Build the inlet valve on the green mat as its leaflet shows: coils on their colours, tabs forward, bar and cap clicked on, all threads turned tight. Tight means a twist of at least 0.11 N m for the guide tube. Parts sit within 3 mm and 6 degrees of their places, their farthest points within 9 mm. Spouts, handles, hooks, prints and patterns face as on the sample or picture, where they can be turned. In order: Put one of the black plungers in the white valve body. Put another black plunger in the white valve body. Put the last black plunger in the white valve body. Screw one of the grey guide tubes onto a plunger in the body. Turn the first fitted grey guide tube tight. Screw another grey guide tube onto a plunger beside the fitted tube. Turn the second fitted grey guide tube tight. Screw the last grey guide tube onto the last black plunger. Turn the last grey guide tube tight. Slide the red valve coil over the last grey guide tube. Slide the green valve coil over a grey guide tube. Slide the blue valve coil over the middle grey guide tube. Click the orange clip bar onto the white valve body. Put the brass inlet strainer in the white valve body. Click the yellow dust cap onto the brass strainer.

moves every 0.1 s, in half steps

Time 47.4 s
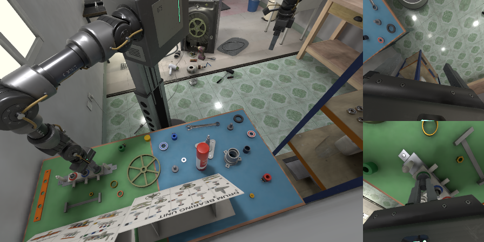C554 R376699325500600500474500403014e387568317 L612620454500600500551500586110e590534509

R500502500500546500500
R500502500500592500500
R500502500500614500500
R500502500500616500500
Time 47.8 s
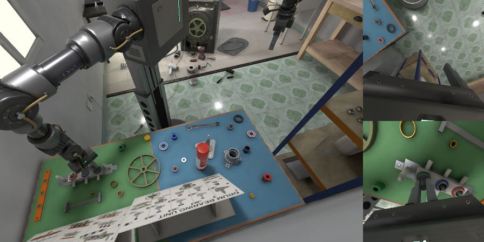C554 R376699325500600500430500429014e387568317 L612620454500600500551500586110e590534509

R502502501500618500500
R502502501500618500500
R502502501500616500500
R502502501500618500500
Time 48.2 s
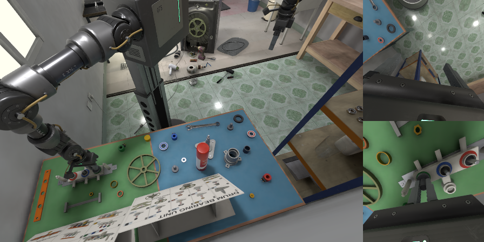C554 R376699325500600500400500504014e387568317 L612620454500600500551500586110e590534509

R502502501500618500500
R502502501500618500500
R502502501500616500500
R502502501500616500500
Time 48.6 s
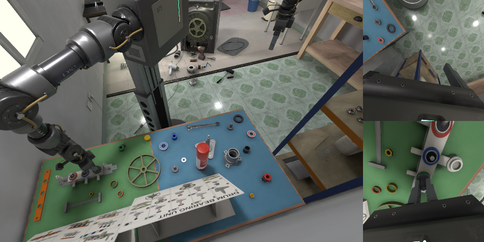C554 R376699325500600500436500577014e387568317 L612620454500600500551500586110e590534509

R502502501500618500500
R502502501500616500500
R502502501500616500500
R502502501500618500500
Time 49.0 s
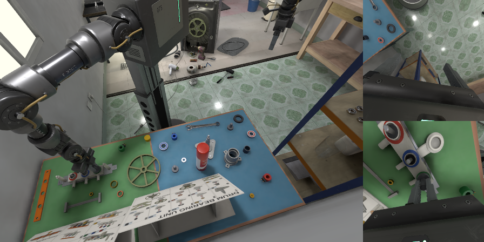C554 R376699325500600500515500599014e387568317 L612620454500600500551500586110e590534509

R502502501500616500500
R502502501500616500500e490500506
R502500501500616500500
R500500500500616500500
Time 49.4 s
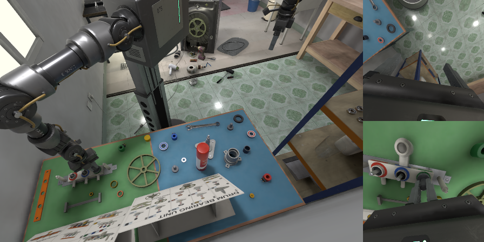C554 R376699325500600500583500555014e386568318 L612620454500600500551500586110e590534509

R500500500500616500500
R500500500500608500510
R500500500500568500509
R500500500500516500500
